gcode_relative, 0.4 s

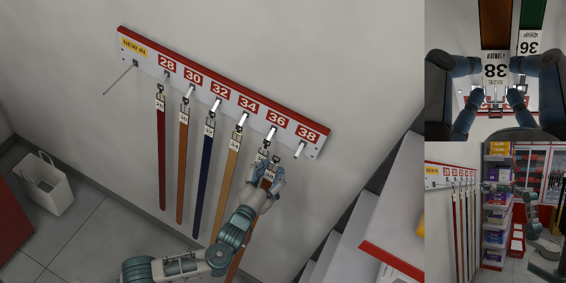R 798 62 1270, 86 50 -1, -35 61 71, 49, tips 0 -32 156, 33 0 156, 0 36 157, -35 0 156. Base. Camera 201 -415 2443, 34 46 -82, 87 -49 9

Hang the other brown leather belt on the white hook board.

G91 G1 X35.4 Y-25.2 Z1.0 A0.0 B0.0 C0.0 S34.0
M100 (thumb) 0.0 -1.1 0.1
